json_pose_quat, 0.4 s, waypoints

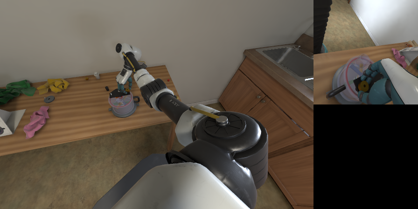R 565 -281 143, 0 0 -100, -8 100 0, 23, tips 15 28 124, 24 66 125, 6 65 125, -10 40 66, -21 39 59. Base. Head -43 53. Camera 48 -55 690, 44 -41 -80, -68 -73 0
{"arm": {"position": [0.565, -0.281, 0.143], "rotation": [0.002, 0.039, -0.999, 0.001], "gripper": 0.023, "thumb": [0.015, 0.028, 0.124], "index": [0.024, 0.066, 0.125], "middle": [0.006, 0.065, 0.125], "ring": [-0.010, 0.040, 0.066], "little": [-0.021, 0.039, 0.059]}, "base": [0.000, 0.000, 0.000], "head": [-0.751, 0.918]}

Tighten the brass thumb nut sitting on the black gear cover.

{"arm": {"rotation": [0.003, -0.091, -0.996, 0.000], "gripper": 0.006, "thumb": [0.015, 0.031, 0.124], "index": [0.024, 0.063, 0.125], "middle": [0.006, 0.060, 0.125], "little": [-0.021, 0.039, 0.060]}, "head": [-0.749, 0.919]}
